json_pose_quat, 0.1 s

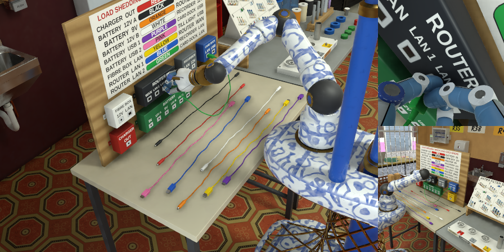R 635 118 197, 90 4 -43, 23 -88 42, 0, tips 0 -6 143, -9 -5 131, -1 6 141. Base. Camera -273 1089 975, 52 -61 -60, -80 -60 -8
{"arm": {"position": [0.635, 0.118, 0.197], "rotation": [0.119, 0.816, 0.220, 0.522], "gripper": 0.000, "thumb": [0.000, -0.006, 0.143], "index": [-0.009, -0.005, 0.131], "middle": [-0.001, 0.006, 0.141]}, "base": [0.000, 0.000, 0.000]}

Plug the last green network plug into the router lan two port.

{"arm": {"position": [0.640, 0.118, 0.192], "rotation": [0.119, 0.817, 0.221, 0.519], "gripper": 0.001, "thumb": [0.000, -0.007, 0.145], "index": [0.006, 0.003, 0.144], "middle": [-0.005, 0.002, 0.143]}}
